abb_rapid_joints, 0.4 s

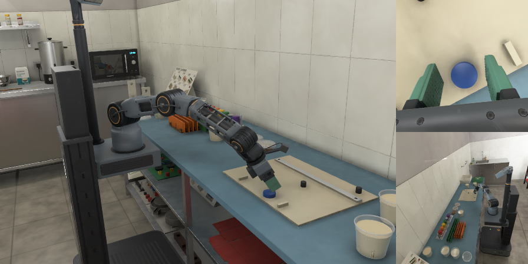R joints 67 69 43 29 48 120, 400 -618 859, 48 -21 -85, -39 -92 1, 59. Torso joints 466. Base. Camera -293 -1484 1390, 41 86 -30, 89 -44 -4
MoveAbsJ [66.7,68.6,43.2,28.7,47.8,120.3], vmax, fine, tool0;
g_MoveTo 59.5;
Set_torso [466.5];
Set_base [0.0,0.0,0.0];

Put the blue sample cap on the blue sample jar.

MoveAbsJ [66.6,70.9,43.2,29.8,45.7,118.9], vmax, fine, tool0;
